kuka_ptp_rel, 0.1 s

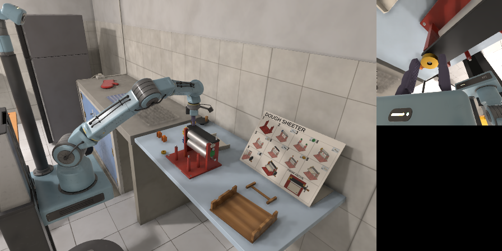R joints 28 52 50 70 -65 89 -155, 677 -40 188, 0 -1 -100, -50 -87 1, 38. Torso joints 516. Base. Camera -29 -1004 752, 51 74 -44, 82 -57 1

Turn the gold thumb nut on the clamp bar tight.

PTP_REL {A1 -0.33, A2 -0.20, A3 -0.47, A4 -0.16, A5 0.47, A6 0.00, A7 3.03}
GRIP(0.0)
